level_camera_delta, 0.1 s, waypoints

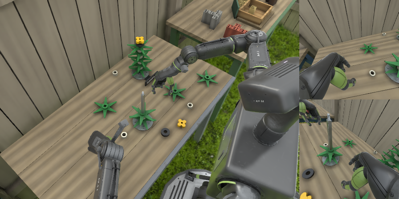R 81 866 693, -3 93 -38, -99 2 13, 38, tips 15 10 124, 15 83 125, 6 44 74, -10 40 66, -21 39 59. L -147 846 422, 20 92 34, 87 -1 -49, 25, tips 15 -19 124, 15 -74 125, 6 -43 74, -10 -40 66, -21 -39 60. Base. Camera 1730, 2 80 60, 100 -2 0

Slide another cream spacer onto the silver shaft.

R582513559501503499501t500500500i500501500m500500499r500500500l501500500 L540549567501500501501t500500500i501500500m500499499r500500500l500500500 B500500500
